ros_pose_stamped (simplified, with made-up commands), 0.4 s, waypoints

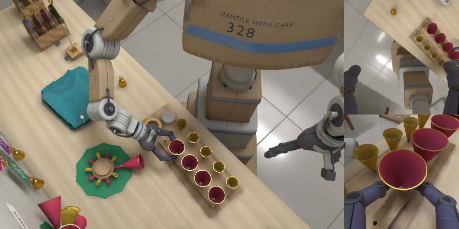R 287 -205 63, 16 80 -57, 98 -19 0, 23, tips 0 -20 146, 0 19 146. L 399 91 426, 0 0 -100, 0 -100 0, 126, tips 0 75 146, 0 -74 147. Base. Camera 658 -201 1130, -43 -2 -90, -9 100 2
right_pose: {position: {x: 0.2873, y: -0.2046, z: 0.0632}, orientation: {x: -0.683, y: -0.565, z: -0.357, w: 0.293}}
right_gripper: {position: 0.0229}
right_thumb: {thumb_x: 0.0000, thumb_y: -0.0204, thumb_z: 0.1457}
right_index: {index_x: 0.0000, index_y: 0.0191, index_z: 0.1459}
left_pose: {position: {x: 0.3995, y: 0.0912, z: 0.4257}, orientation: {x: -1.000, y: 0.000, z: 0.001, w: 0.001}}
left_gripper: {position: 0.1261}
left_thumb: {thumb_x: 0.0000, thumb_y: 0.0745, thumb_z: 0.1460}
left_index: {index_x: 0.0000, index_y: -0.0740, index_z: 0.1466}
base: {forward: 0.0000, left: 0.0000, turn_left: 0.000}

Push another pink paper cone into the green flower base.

right_pose: {position: {x: 0.2875, y: -0.2043, z: 0.0771}, orientation: {x: -0.683, y: -0.565, z: -0.357, w: 0.293}}
right_gripper: {position: 0.0070}
right_thumb: {thumb_x: 0.0000, thumb_y: -0.0144, thumb_z: 0.1440}
right_index: {index_x: 0.0000, index_y: 0.0121, index_z: 0.1439}
left_pose: {position: {x: 0.3994, y: 0.0911, z: 0.4258}, orientation: {x: -1.000, y: 0.000, z: 0.000, w: 0.000}}
